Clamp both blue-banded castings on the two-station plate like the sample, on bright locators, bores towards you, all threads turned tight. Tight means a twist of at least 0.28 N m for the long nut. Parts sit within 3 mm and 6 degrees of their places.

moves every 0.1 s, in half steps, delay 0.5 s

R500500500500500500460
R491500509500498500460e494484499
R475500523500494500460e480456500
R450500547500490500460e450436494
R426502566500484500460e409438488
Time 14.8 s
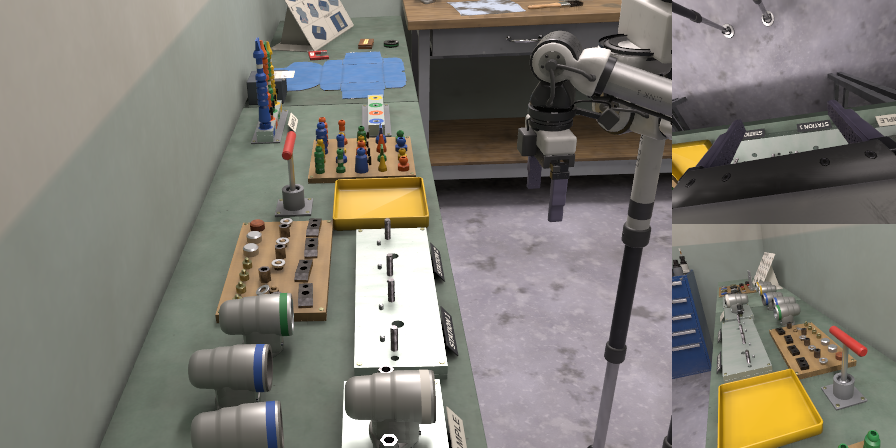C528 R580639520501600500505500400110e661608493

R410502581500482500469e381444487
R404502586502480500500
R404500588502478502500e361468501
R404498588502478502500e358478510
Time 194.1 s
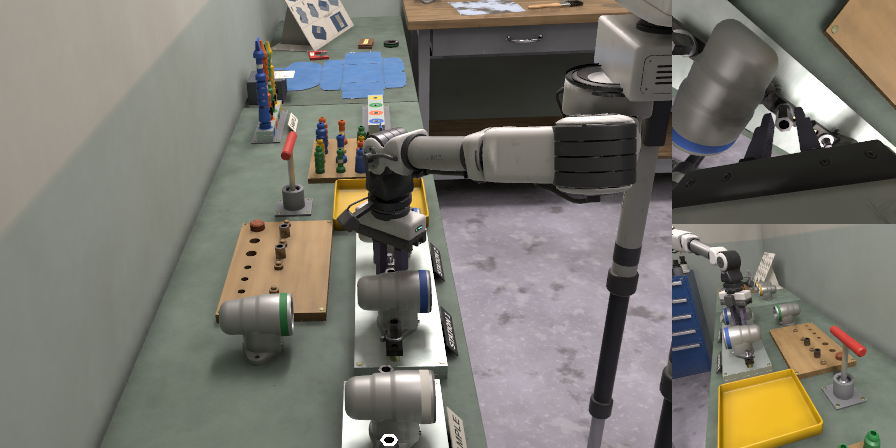C528 R519673520500600500412500547028e574590453

hold
hold
R500500500500550500500e501516494
R500500500500598500500
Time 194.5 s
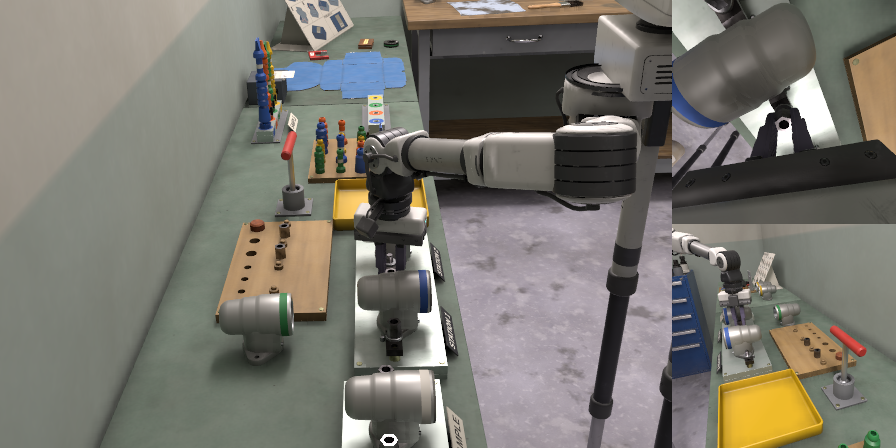C528 R519673520500600500403500525018e574591452

R500500500500620502500
R500500500500622502500
R500500500500622502500
R500500500500622502500
R500500500500622502500
R500500498500622502500
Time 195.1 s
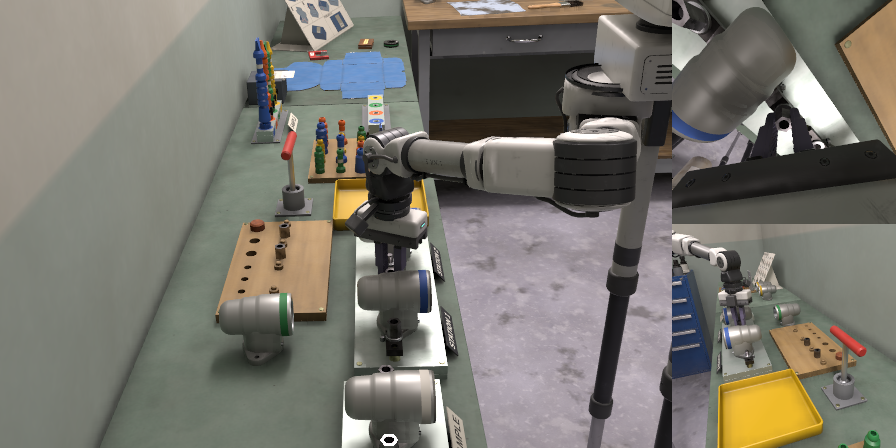C528 R519673520500600500423500564018e574595451

R500500498500622502500
R500500498500622504500
R500500498500624504500
R500500498500624502500
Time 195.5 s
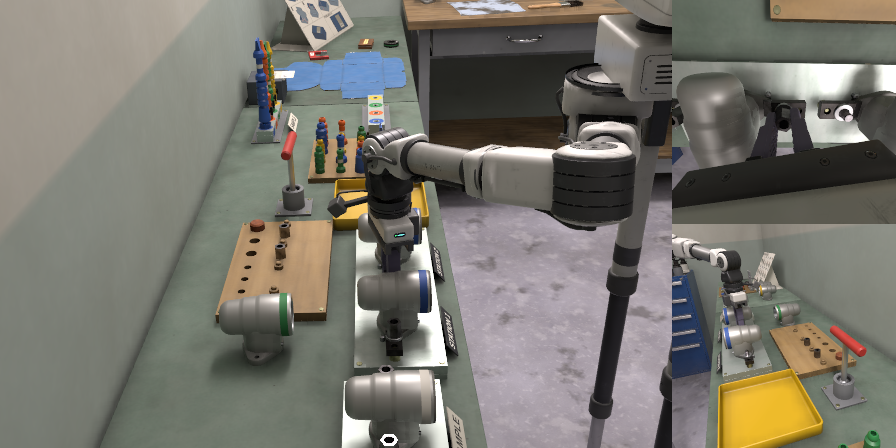C528 R519673520501600500499500600018e574599450

R500500498500622502500
R500500498500622502500
R500500498500622502500e505522494
R500500498500622502500
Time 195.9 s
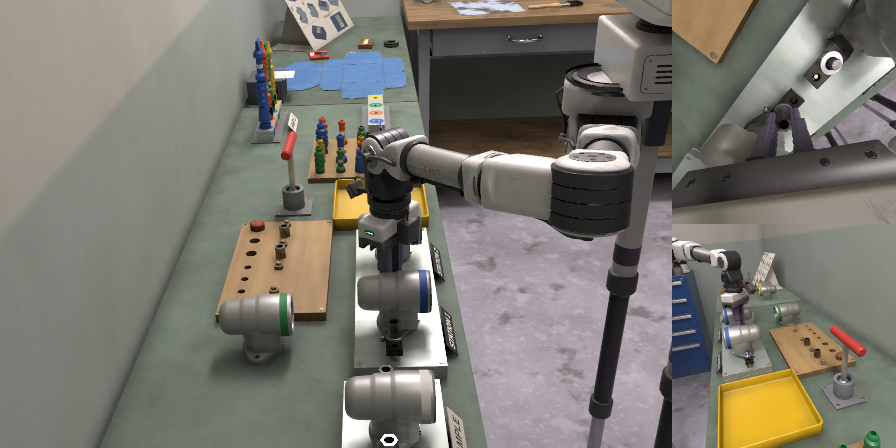C528 R519673520500600500576500565018e574602450

R500500498500622502500
R500498498500622502500
R498498498500622502500
R498498498500622502500
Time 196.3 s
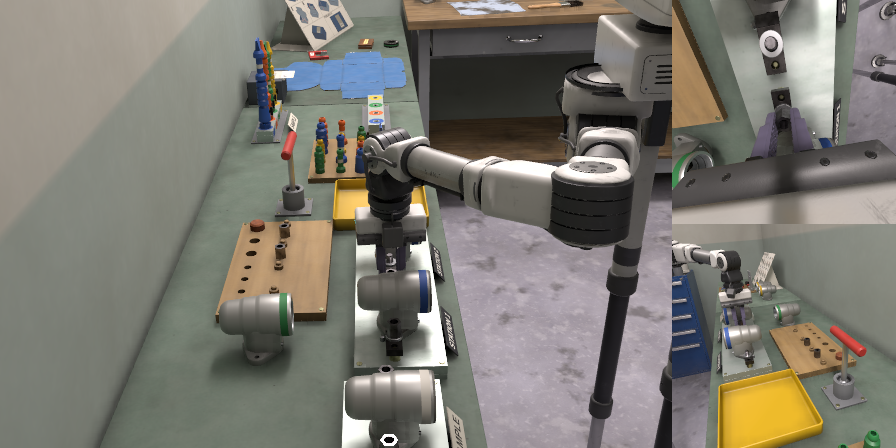C528 R519673520501600500599499483018e574605449

R498498498500622502500
R498498498500622502500
R498498498500622502500
R498498498502616502510
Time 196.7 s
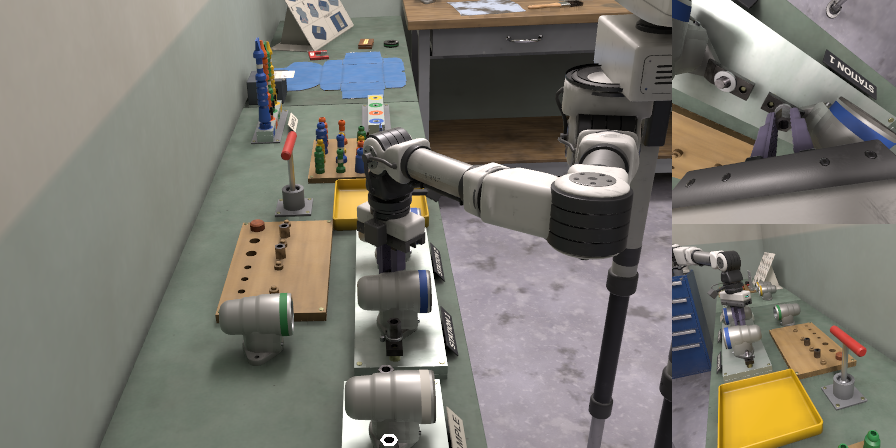C528 R519673520501600500541499409018e574608449

R498498498502574502500
R498498498500530502500
hold
hold
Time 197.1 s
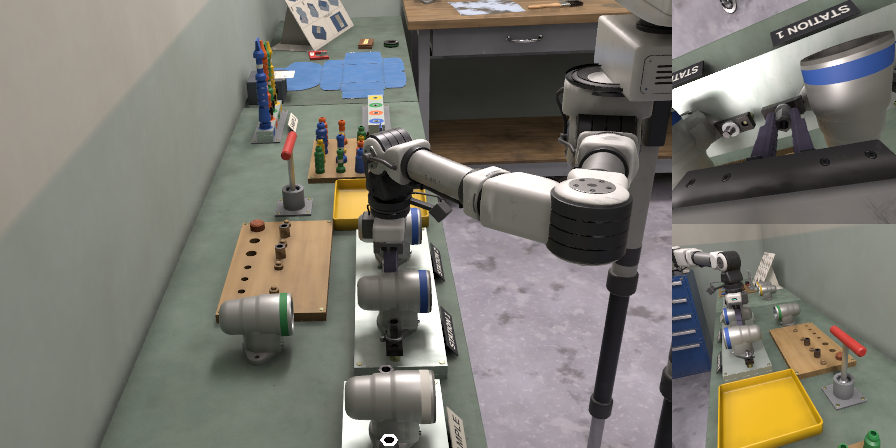C528 R519673520501600500457500410018e574609449

R500500500
R500500502500492500500
R500500500500452500500
R500500500502410500500
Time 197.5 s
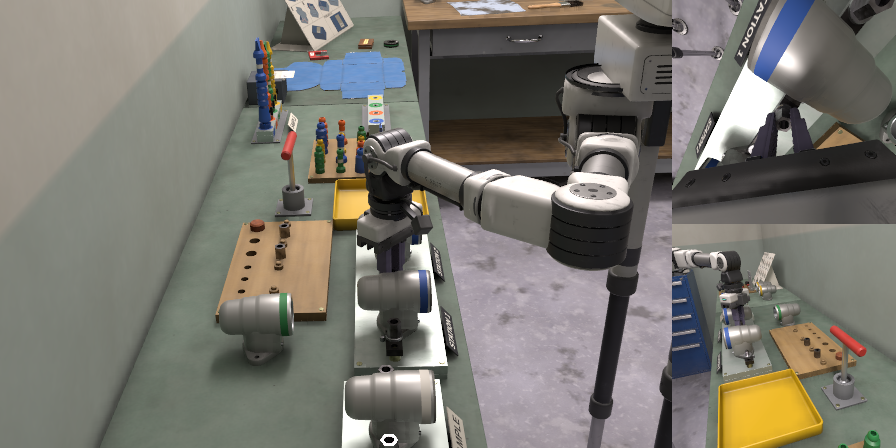C528 R519673520500600500429500429021e574610449

R502500500502388500500e504498498
R500500500502384498500
R500500500500382498500
R500500500500382498500
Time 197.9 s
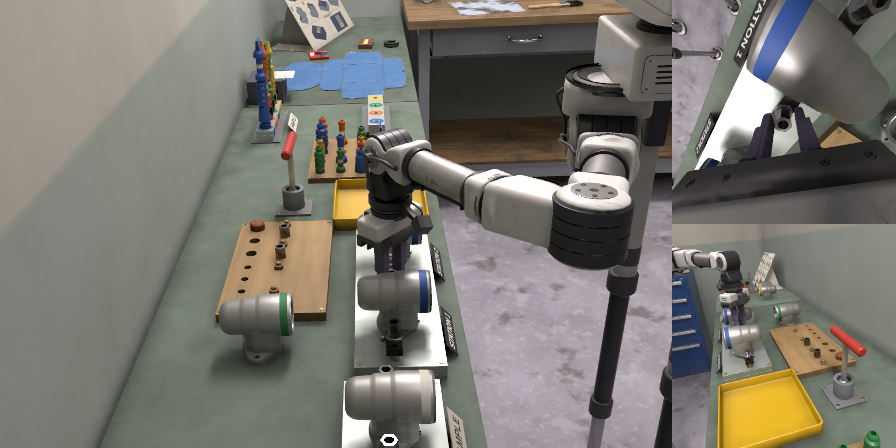C528 R519673520500600500433500426028e574610449

R500500502500382500500
R500500500500382500500e502494498
R500500500502382500500
R500500500502382500500
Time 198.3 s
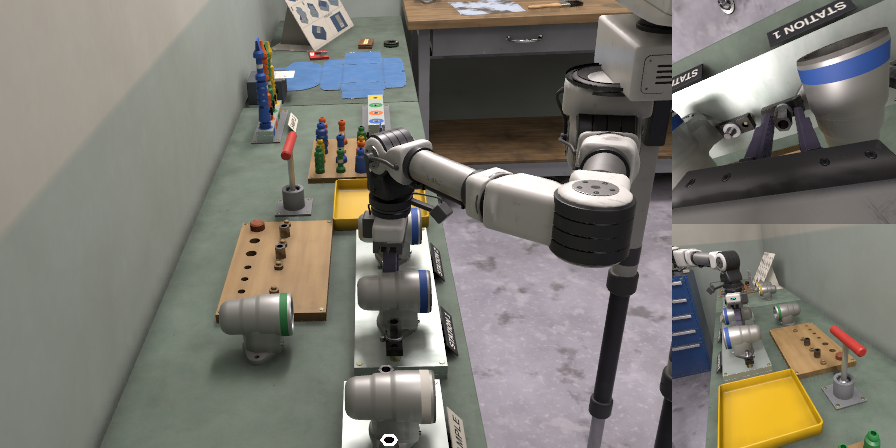C528 R519673520500600500505500400028e574608449

R500500500500382498500
R500500500500382498500
R500500500500382500500
R500500500502384500500
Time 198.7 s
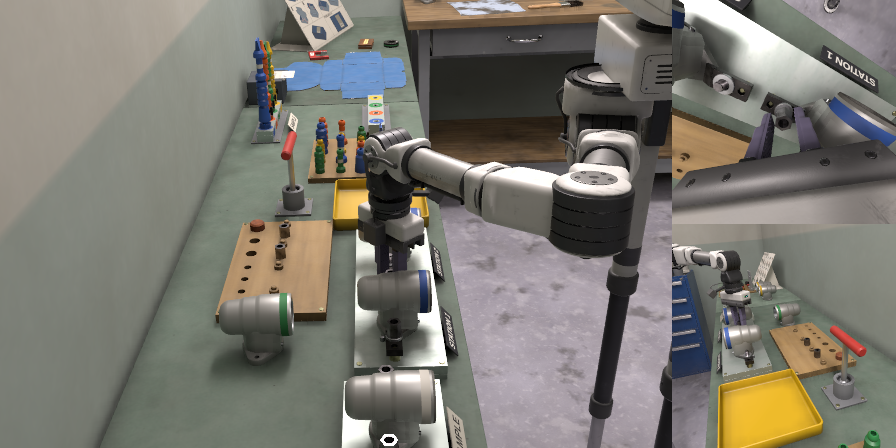C528 R519673520500600500584500446028e574606449

R500500500502384500500e502492502
R500500500500382500500
R500500500500382500500
R500500500500382500500
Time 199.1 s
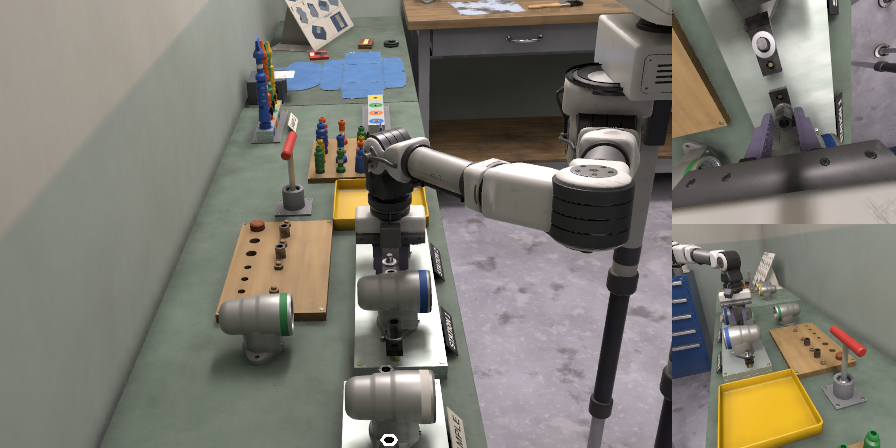C528 R519673520500600500599500516028e574603449

R500500500502382498500e500488504
R500500500502390498472
R500500500500428500500
hold
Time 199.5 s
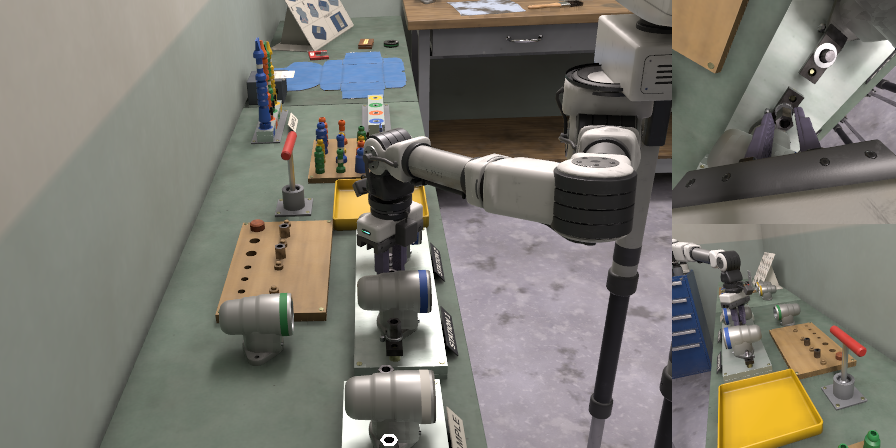C528 R519673520500600500554500584028e574600450

R500500500500496500500
hold
hold
R500500500500548500500
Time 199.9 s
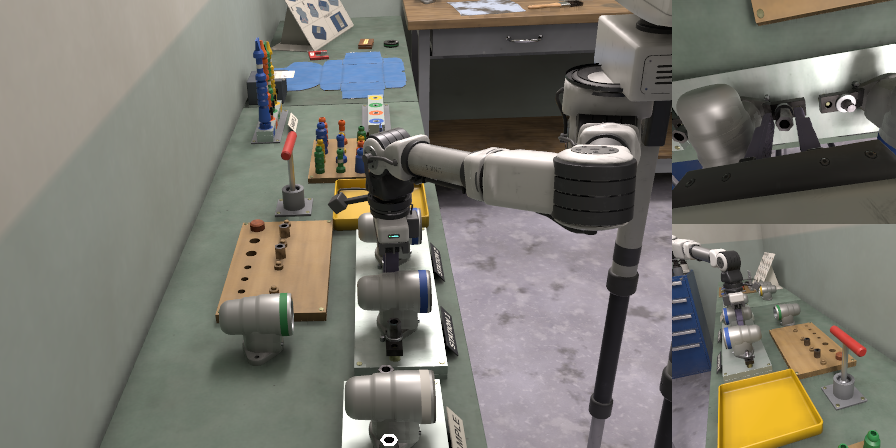C528 R519673520500600500475500597021e574597450

R500500500500594500500
R500500498500616502500
R500500498500616502500
R500500498498618502500
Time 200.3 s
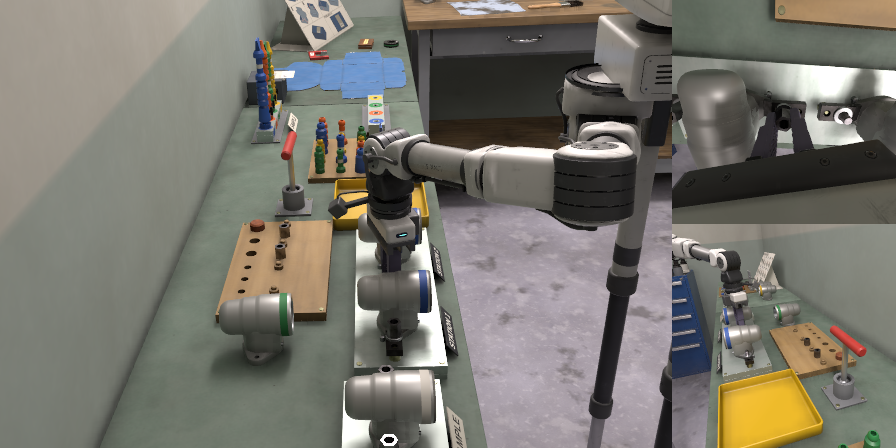C528 R519673520500600500473500596018e574597451

R500500498498618502500
R500500498500618502500e500520498
R500500498500618502500
R500500498500618502500
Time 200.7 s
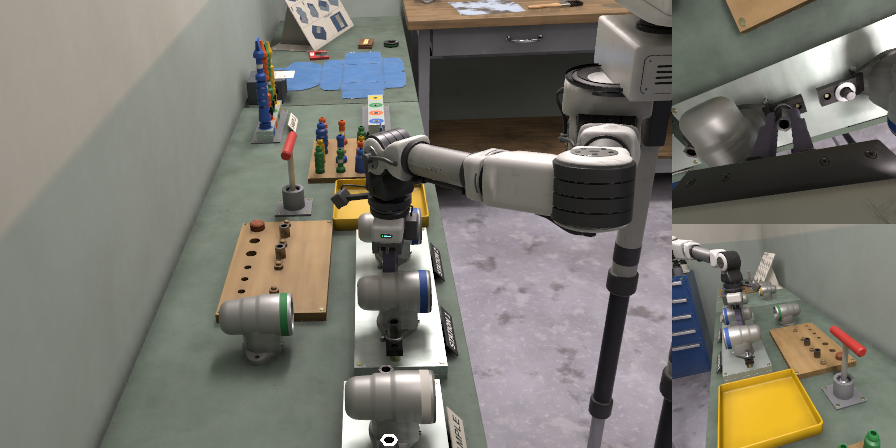C528 R519673520500600500544499590018e574600450

R500500498500618502500
R500500498500618502500
R500500498500618502500
R498500498500618502500
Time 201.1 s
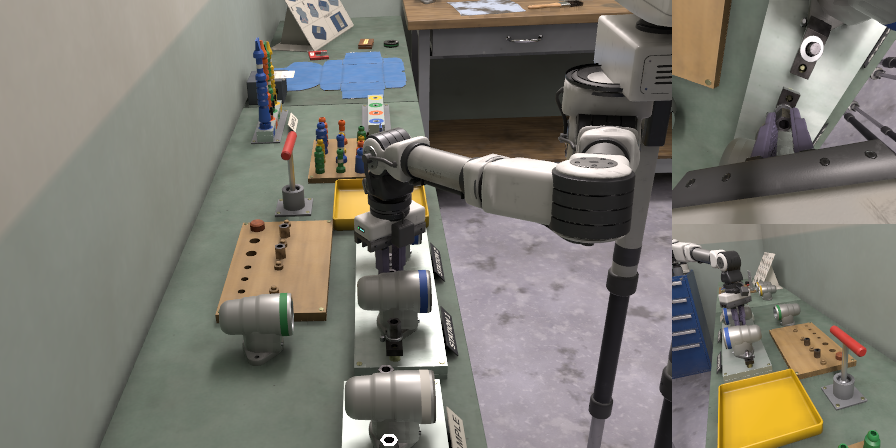C528 R519673520501600500593499537018e574604449

R498500498500618502500
R498500498500618504500
R498500498500618504500
R498500498500618502500
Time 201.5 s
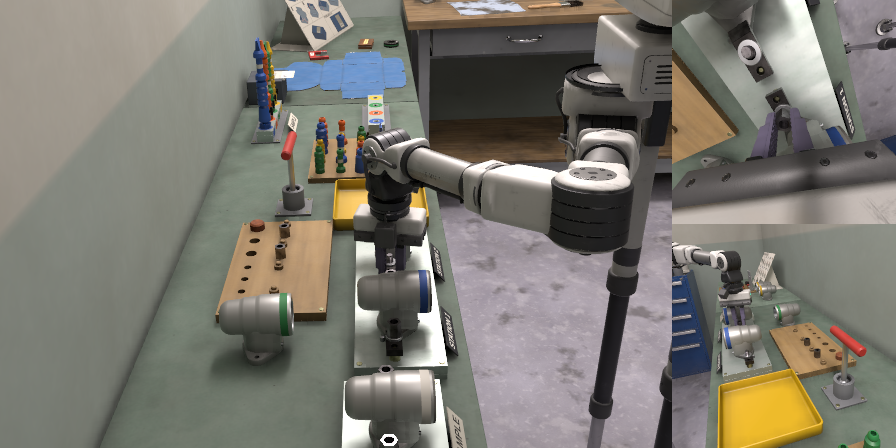C528 R519673520501600500584499446018e574606449

R498500498500618502500
R498500498502618502500
R498500498502610502510
R498500498502570502500
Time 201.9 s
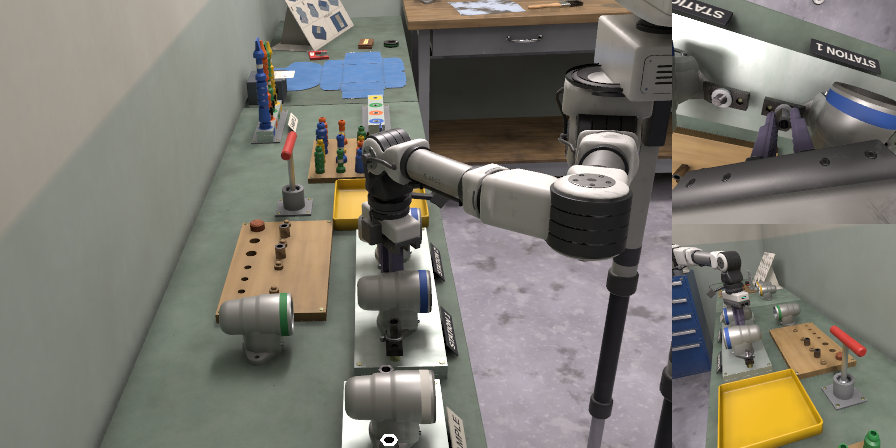C528 R519673520501600500526500403018e574608449

R498500498502528502500
hold
hold
hold
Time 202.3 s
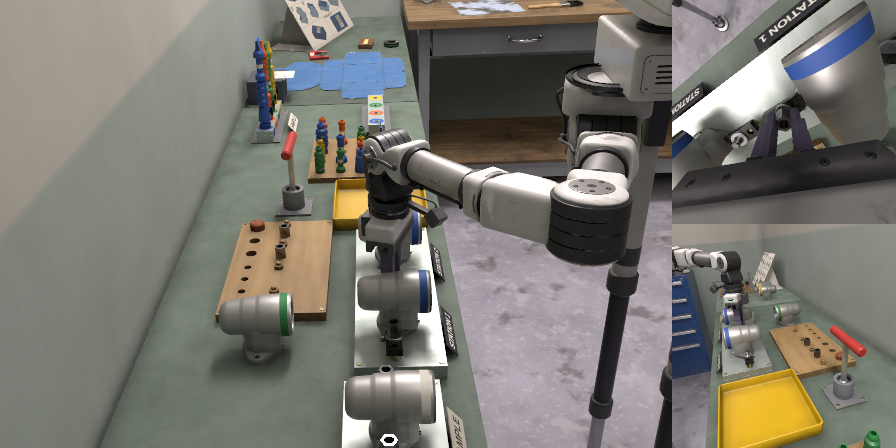C528 R519673520501600500446500416018e574610449

R500500502500492500500
R500500502500454500500e500502498
R500500500500412500500
R500500500500388500500
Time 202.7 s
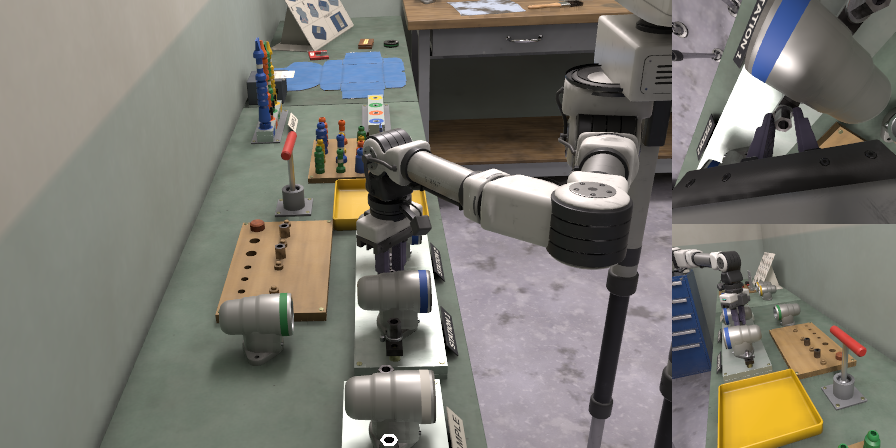C528 R519673520500600500429500430028e574610448

R500500500500382500500
R500500500502382498500
R500500500502382498500
R500500500500382500500e502494498
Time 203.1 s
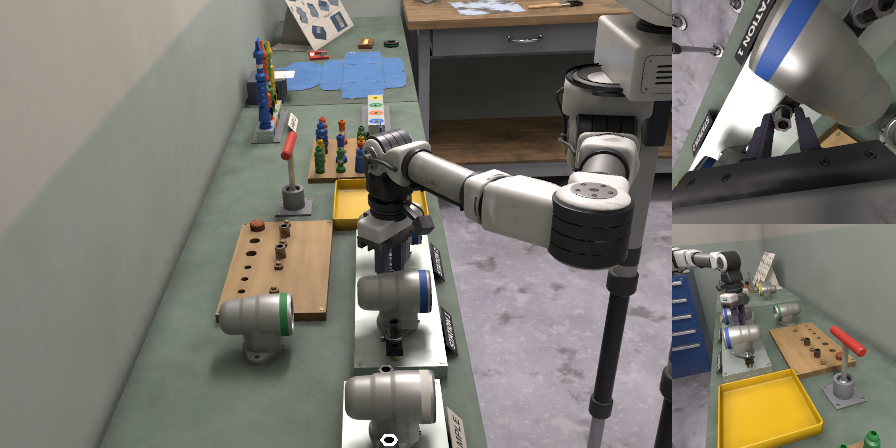C528 R519673520500600500445500416028e574610448

R500500502500382500500
R500500500500382500500
R500498500502382498500
R502500500502382498500
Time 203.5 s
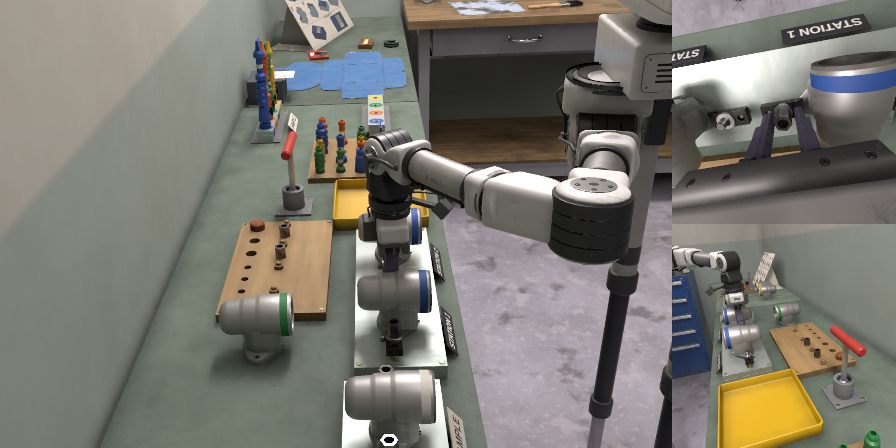C528 R519673520500600500525500403028e574608449

R500500500500382500500
R500500500500384500500e500492502
R500500500500384500500
R500500500502382500500
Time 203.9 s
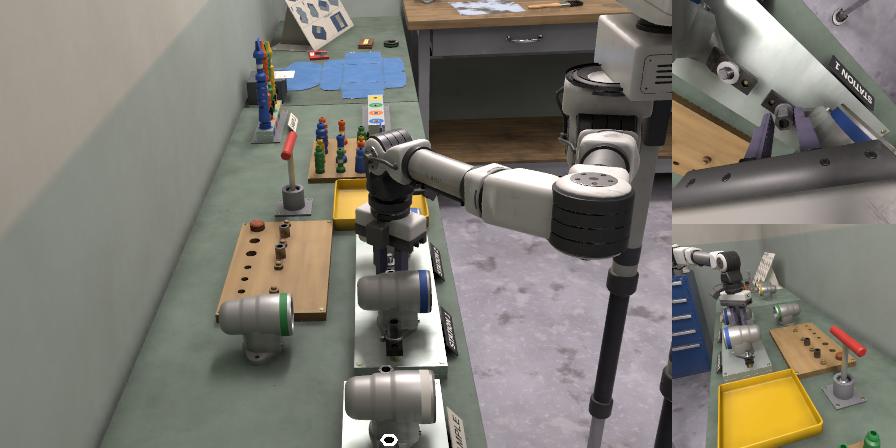C528 R518673520500600500589500454028e574606449

R500500500502382500500
R500500500502382498500
R500500500500382498500e498490502
R500500500500382498500
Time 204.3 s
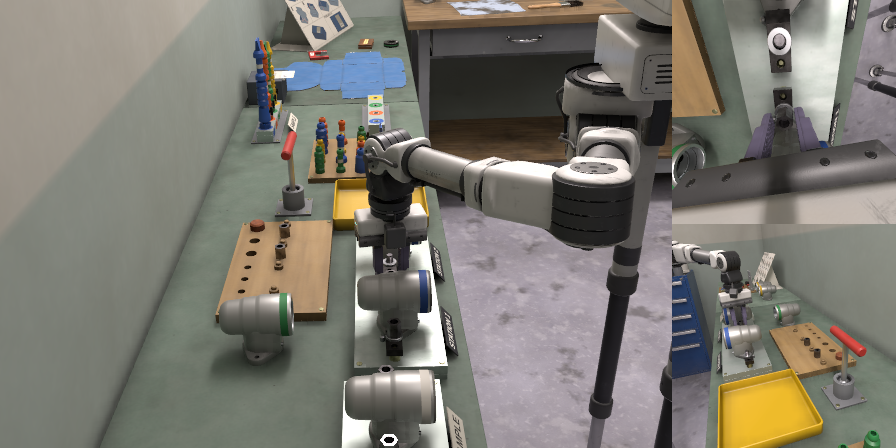C528 R519673520500600500590500545028e574603449

R500500500500390500472
R500500500500428500500
hold
hold
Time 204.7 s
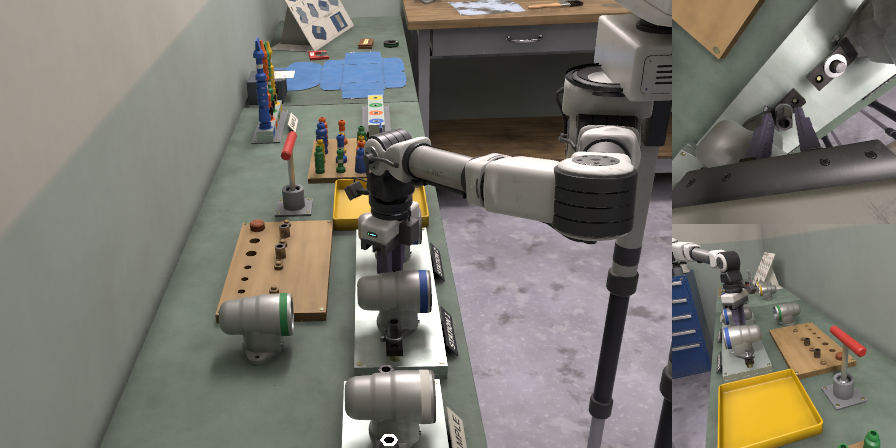C528 R519673520500600500536500593028e574600450

hold
hold
hold
hold
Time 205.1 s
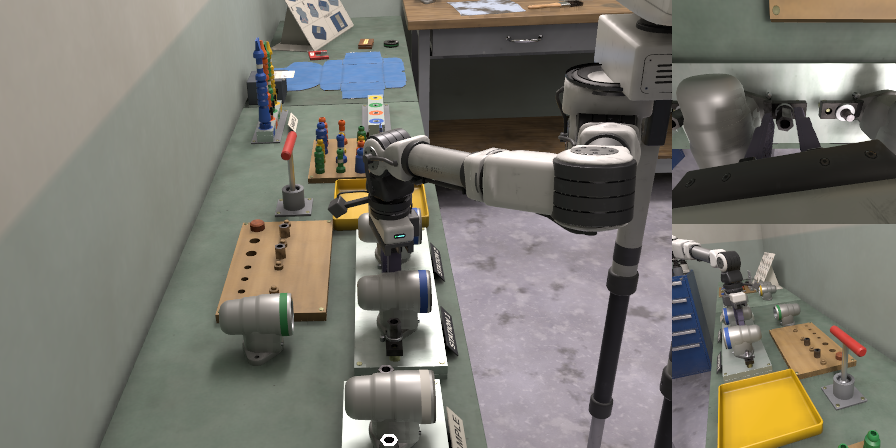C528 R519673520500600500474500597028e574598450

hold
hold
hold
hold
R500500500500546500500
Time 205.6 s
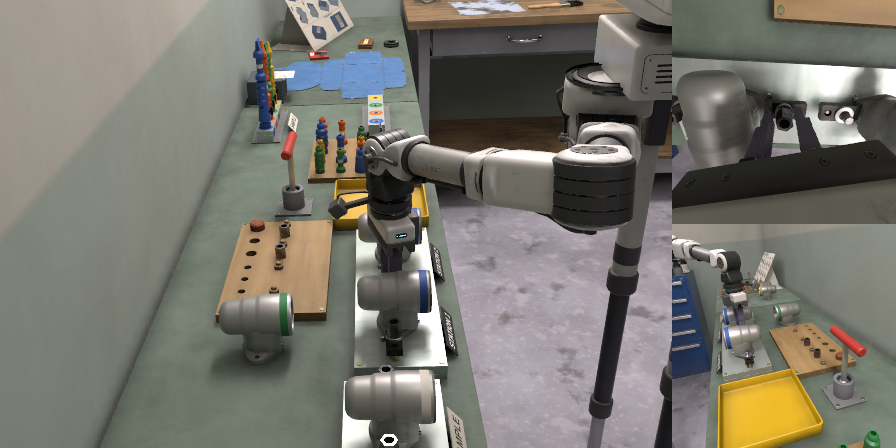C528 R519673520500600500475500597019e574598450

R500500500500592500500
R500500498500616502500
R500500498500618502500
R500500498500618502500
R500500498500616502500
R500500498500616502500
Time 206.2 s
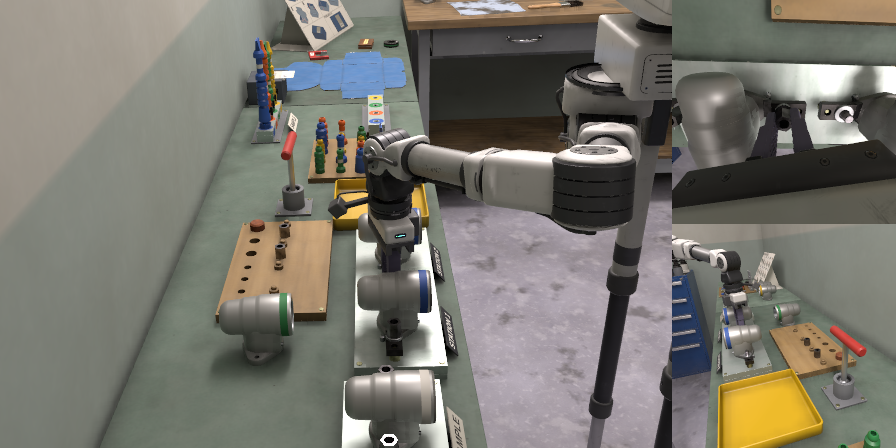C528 R519673520500600500505500600018e574600450

R500500498500618502500
R500500498500618502500
R500500498500618502500
R500500498500618502500
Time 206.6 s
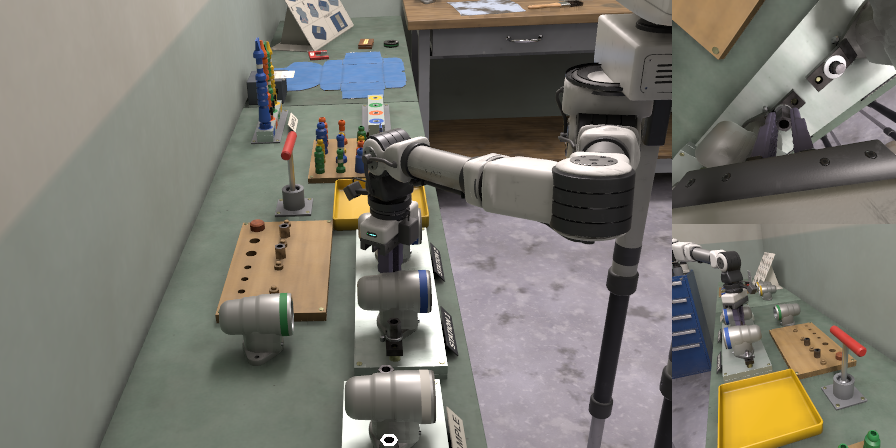C528 R519673520501600500571499571018e574602450

R500500498500618502500
R498500498500618502500e505516494
R498500498500618502500
R498500498500616502500
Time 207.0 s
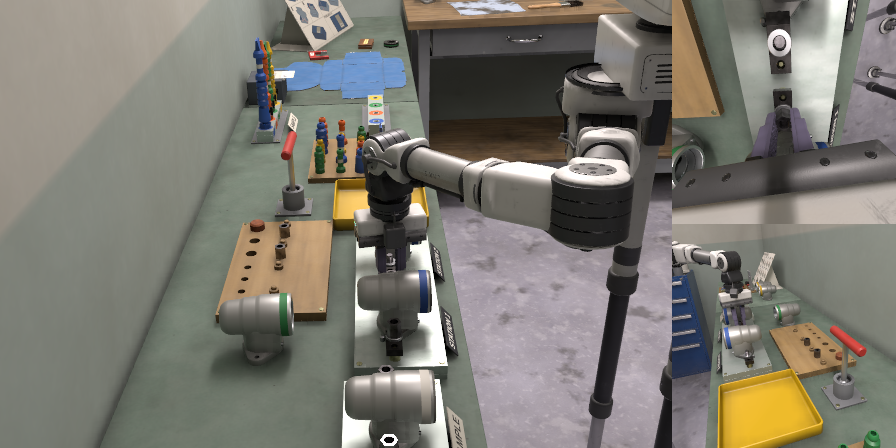C528 R519673520501600500600499495018e574605449

R498500498502616502500
R498500498502618502500
R498500498502618502500
R498500498502618502500
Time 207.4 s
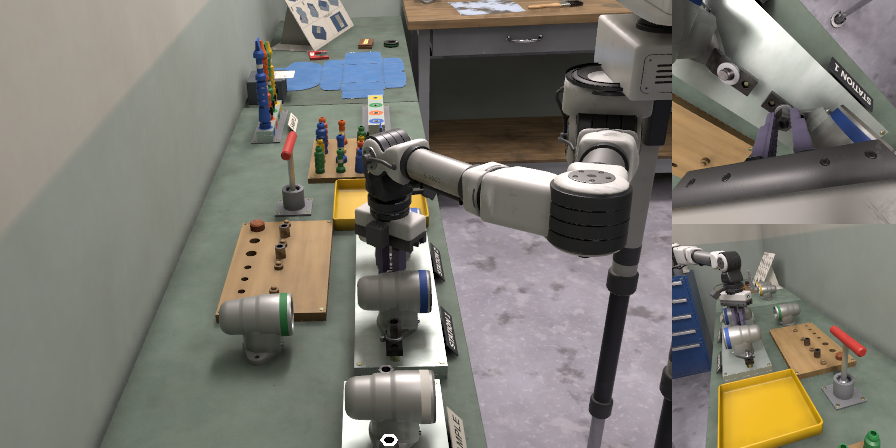C528 R519673520501600500563499422018e573607449

R498500498502610502510
R498500498502570502500
R498500498502528502500
R500500500
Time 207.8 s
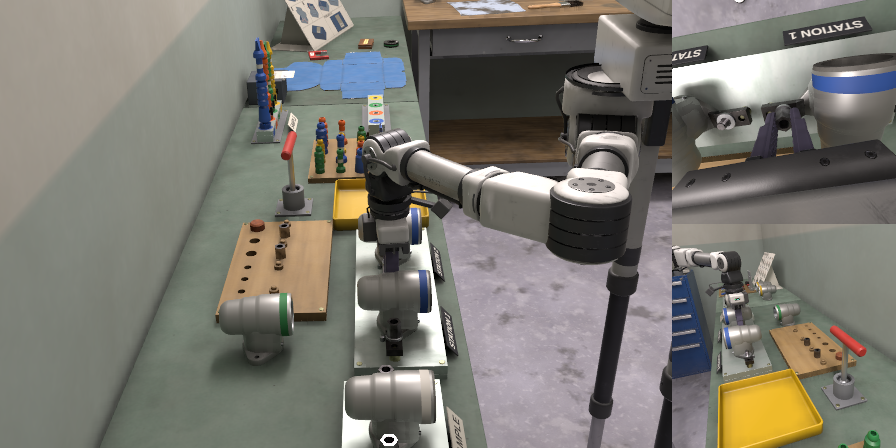C528 R519674520501600500474500403018e573609449

R500500502500492502500
R500500502500452500500
R500500500502412500500
R500500500502388500500e502498500
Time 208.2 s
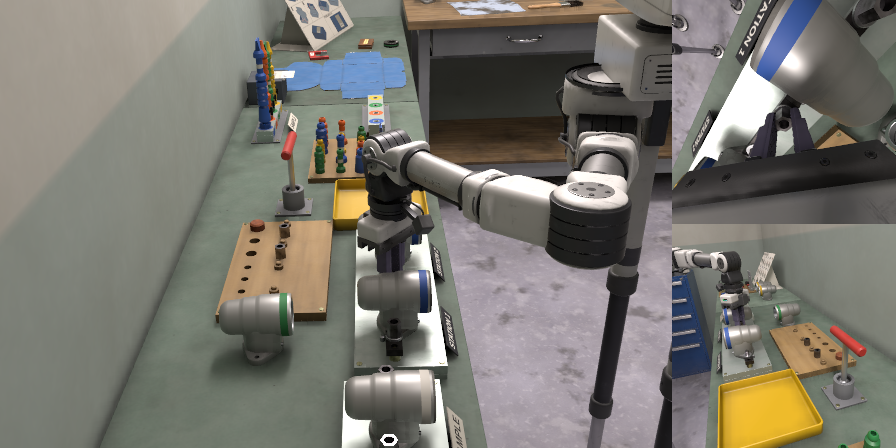C528 R519674520501600500430500429028e574610449

R500500500500382498500
R500500502500382498500
R500500500500382500500
R502500500502382500500
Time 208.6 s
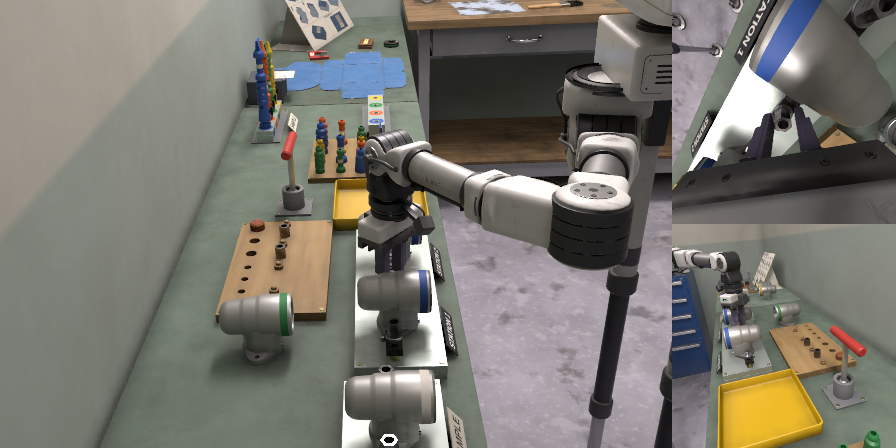C528 R519674520500600500446500416028e574609449

R500498500502382500500e502496500
R500500500502384498500
R500500500500384498500
R500500500500382498500
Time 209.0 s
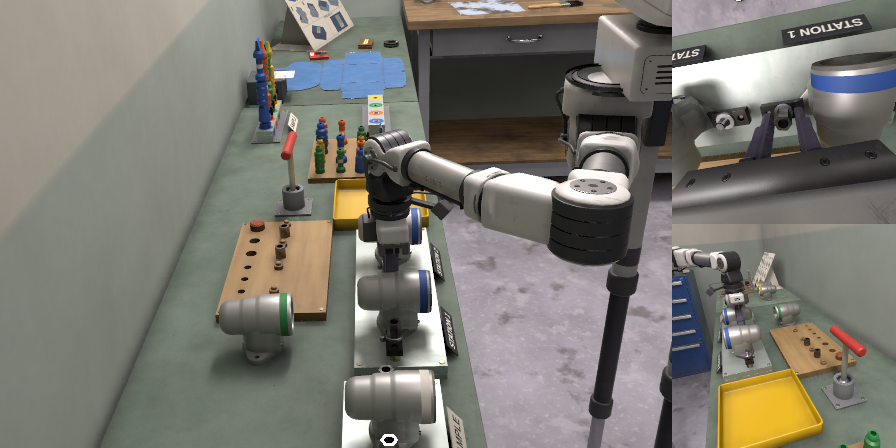C528 R519674520500600500526500403028e574608449

R500500500500382500500
R500500500500382500500e502496498
R500500500500382500500
R500500500502382500500
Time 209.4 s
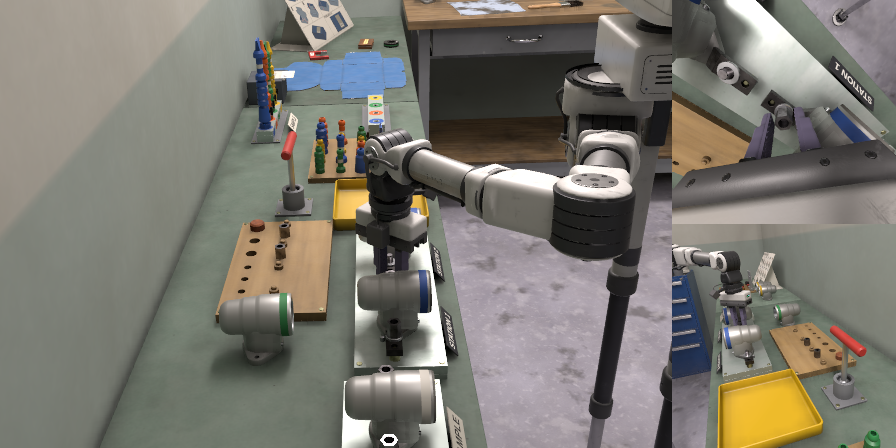C528 R519674520500600500589500454028e574606449

R500500500502382500500
R500500500500382500500
R500500500500382498500
R500500500500384498500
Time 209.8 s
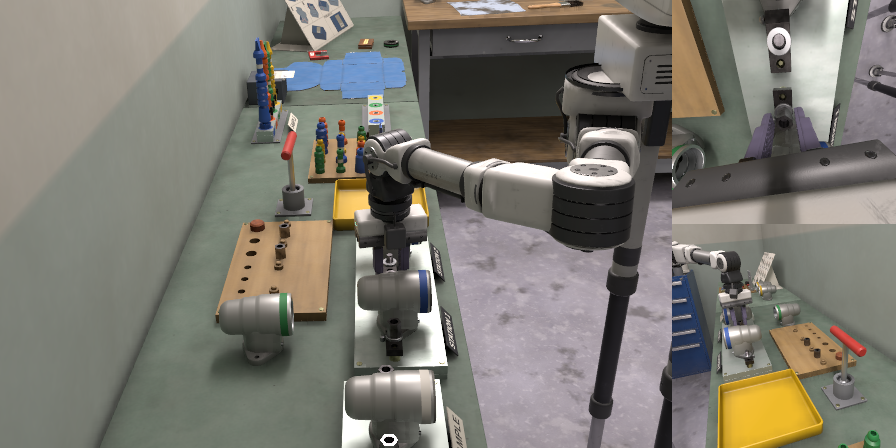C528 R519673520500600500594500535028e574604449

R500500500500390500472
R500500500500428500500
hold
hold
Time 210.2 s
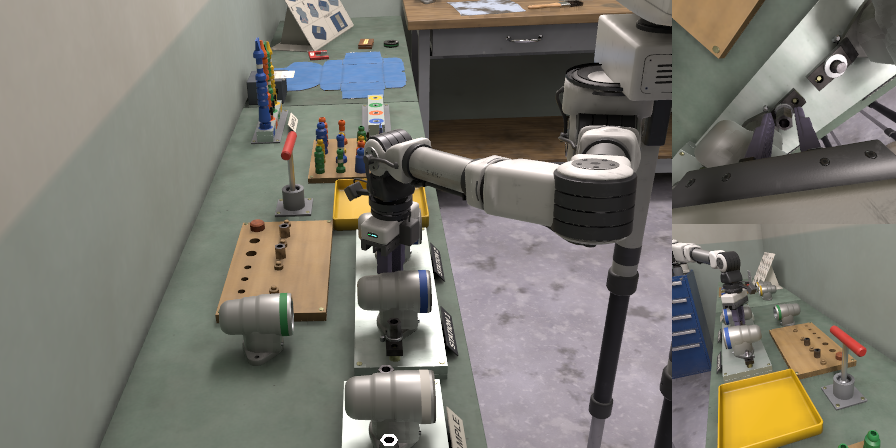C528 R519673520500600500526500597028e574601450

hold
hold
hold
hold
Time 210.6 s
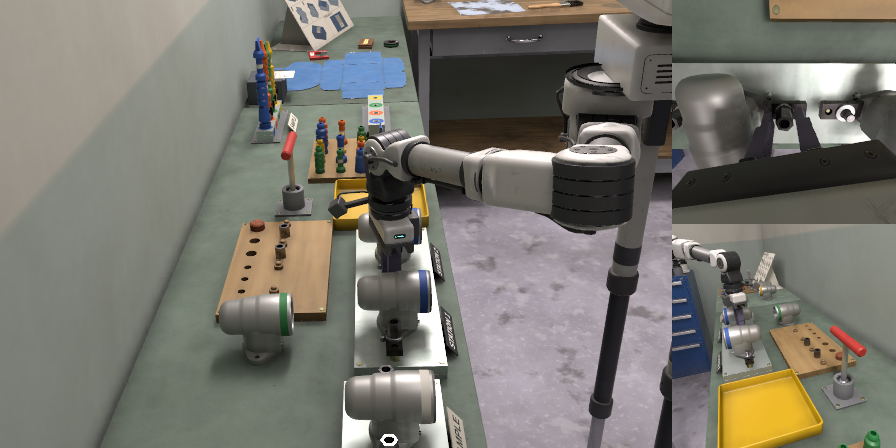C528 R519673520500600500474500597028e574598450

R500500500500546500500
R500500498500592502500e502520496
R500500498500616502500
R500500498500618502500
R500500498500618502500
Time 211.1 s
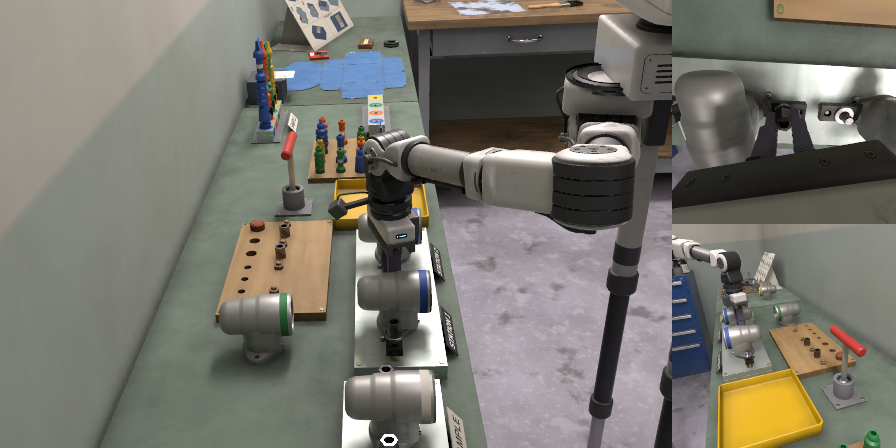C528 R519673520500600500474500597018e574598450

R500500498500618502500
R500500498500618502500
R500500498500618502500
R500500498500618502500
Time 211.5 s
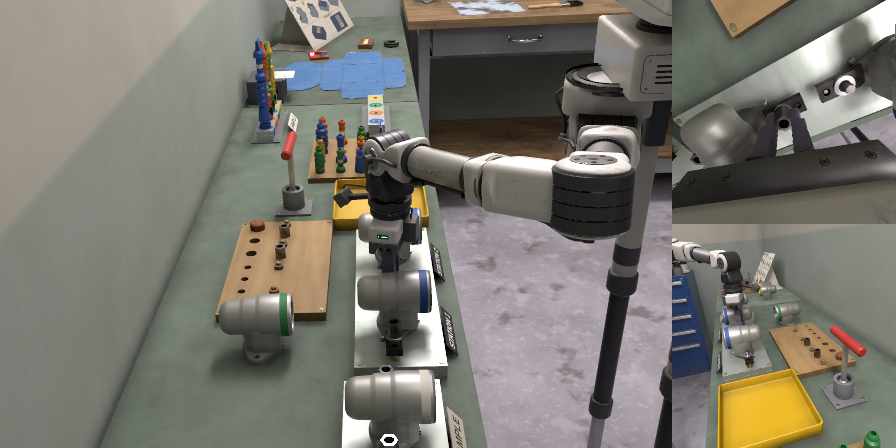C528 R519674520501600500545500589018e574602450

R500500498500618502500
R500500498500618502500
R500500498500618502500
R500500498500618502500
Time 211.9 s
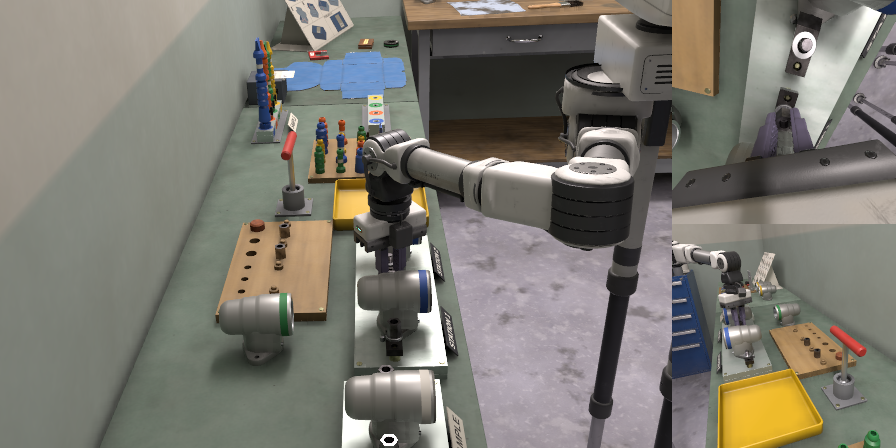C528 R519674520501600500597499526018e574604449

R500500498500618502500
R500500498500618502500
R500500498500618502500
R500500498502618502500
